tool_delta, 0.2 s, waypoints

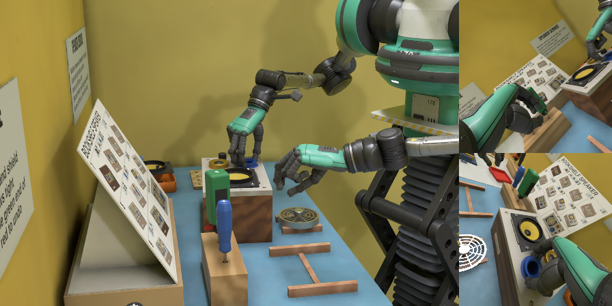R 40 446 1373, -2 100 0, -68 -1 -73, 40, tips 14 18 125, 24 72 125, 7 74 125, -10 43 56, -22 41 51. L 112 403 1061, -57 81 14, 78 59 -20, 10, tips 15 -34 125, 24 -60 126, 6 -59 126, -10 -40 66, -22 -39 60. Base. Camera 593, 0 30 96, 100 2 0

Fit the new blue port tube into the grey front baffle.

R499500502498500500485t500504500i500498500m500498500r501500500l500500500 L500499500500500500501t500500500i500500500m500500500r500500500l500500500 B500500500
